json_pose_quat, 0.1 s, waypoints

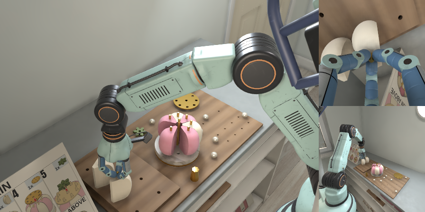R 440 304 140, -1 0 -100, -49 87 1, 4, tips 0 -11 146, 8 5 146, -8 4 146. Base. Camera -87 742 970, 50 -58 -65, -75 -67 2
{"arm": {"position": [0.440, 0.304, 0.140], "rotation": [0.003, 0.253, -0.968, -0.003], "gripper": 0.004, "thumb": [0.000, -0.011, 0.146], "index": [0.008, 0.005, 0.146], "middle": [-0.008, 0.004, 0.146]}, "base": [0.000, 0.000, 0.000]}

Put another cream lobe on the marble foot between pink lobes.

{"arm": {"position": [0.440, 0.304, 0.149], "gripper": 0.000, "thumb": [0.000, 0.002, 0.139], "index": [-0.007, -0.003, 0.136], "middle": [0.007, -0.004, 0.136]}, "base": [0.000, -0.001, 0.000]}
